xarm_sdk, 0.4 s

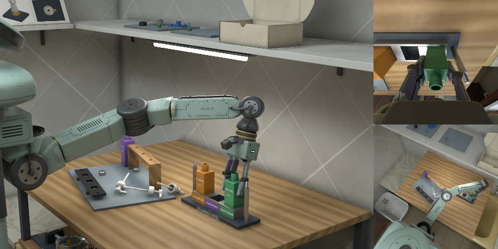R 768 -280 104, -26 0 -97, 1 -100 0, 43. Base. Camera -290 -1495 704, 57 79 -24, 81 -59 0
arm.set_servo_cartesian([768.4, -280.0, 104.1, 179.9, 15.1, 0.8])
arm.set_gripper_position(305)
base.move(0.0, 0.0, 0.0)

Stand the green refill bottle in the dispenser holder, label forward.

arm.set_servo_cartesian([768.4, -280.0, 95.8, 179.9, 15.0, 0.8])
arm.set_gripper_position(226)
